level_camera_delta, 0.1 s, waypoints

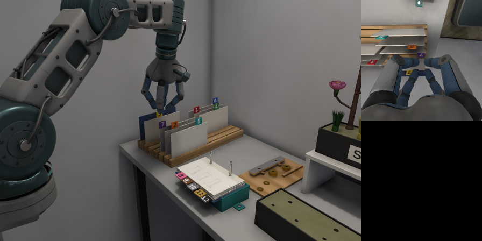R -67 278 845, -13 98 17, -98 -15 9, 24, tips 0 -22 157, 21 0 157, 0 21 157, -21 0 157. Base. Camera 471, -1 37 93, 100 2 0

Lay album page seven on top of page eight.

R499535504485499487489t500503499i495500498m500495498r505500498 B501500500
